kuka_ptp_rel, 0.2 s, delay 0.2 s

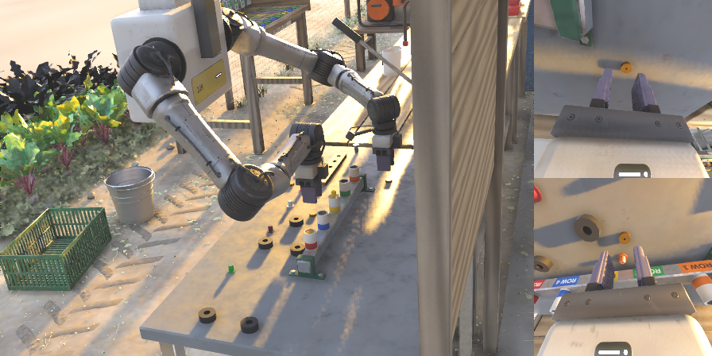R joints 45 20 -82 110 48 -96 88, 349 -10 66, 0 0 -100, 5 100 0, 33. L joints 51 40 -73 92 61 -82 47, 509 225 62, -1 0 -100, 5 100 0, 33. Torso joints 423. Camera 855 -1531 837, -35 85 -40, 94 33 -12

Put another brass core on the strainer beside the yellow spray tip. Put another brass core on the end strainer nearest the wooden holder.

R: PTP_REL {A1 -0.02, A2 -0.13, A3 -0.02, A4 -0.13, A5 -0.04, A6 0.01, A7 0.01}
L: PTP_REL {A1 -0.02, A2 0.02, A3 0.01, A4 -0.10, A5 0.00, A6 0.06, A7 -0.10}
